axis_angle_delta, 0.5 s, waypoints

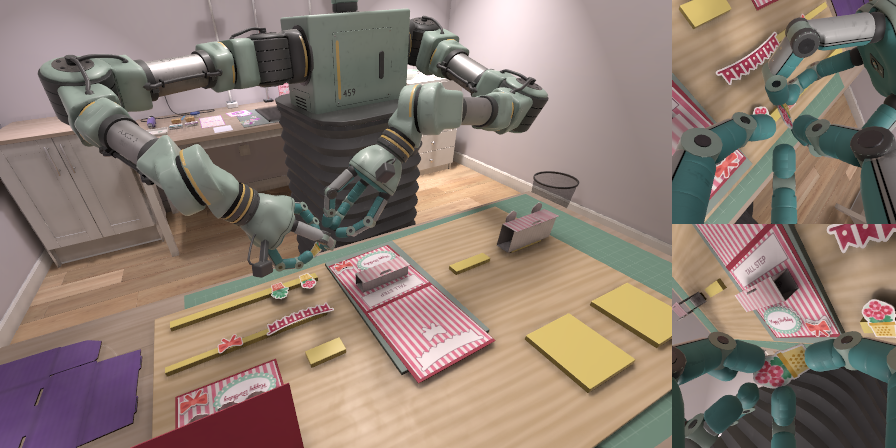R 409 -291 120, 4 70 -71, -89 -29 -35, 31, tips 0 -23 132, 22 12 132, -19 11 132. L 411 -257 155, -5 -71 -71, -4 -71 71, 16, tips 0 16 147, 14 -8 147, -14 -8 147. Base. Camera 850 -472 459, -76 37 -53, 47 88 -6

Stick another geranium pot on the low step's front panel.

right position: 0.0 0.0 0.0; rotation: -0.02 0.95 -0.30 0.1; gripper: 2.9; index: -0.2 -0.1 -0.1; middle: 0.1 0.1 0.0
left position: 0.0 -2.3 -2.4; rotation: -0.07 -0.77 0.64 2.3; index: 0.0 0.0 0.0; middle: 0.0 0.0 0.0
base: 0.0 0.0 0.0
